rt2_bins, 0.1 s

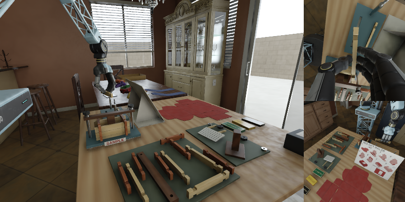R 517 468 225, 4 0 -100, 97 26 3, 8, tips 0 -17 176, 30 15 178, 0 14 178, -30 15 178. Base. Camera 411 -574 439, 37 88 -29, 92 -40 -4

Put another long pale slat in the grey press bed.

0 127 143 120 129 128 114 255 128 128 128 128 128 128 128 128 128 128 128 128 128 128 128
